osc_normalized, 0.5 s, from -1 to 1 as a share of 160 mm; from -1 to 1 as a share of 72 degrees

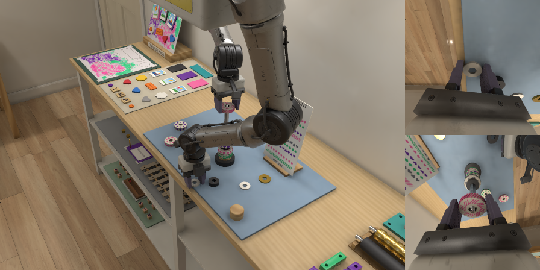R -106 -1 1041, 0 1 -100, 98 -21 0, 51. L 50 39 822, 0 0 -100, -98 17 0, 36. Camera 592 902 1737, -45 -68 -58, -83 55 0

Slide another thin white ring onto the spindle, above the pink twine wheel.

[-0.001, -0.010, -0.192, 0.251, -0.055, -0.001, -0.02, 0.001, 0.000, -0.006, 0.000, 0.000, 0.000, 0.31]
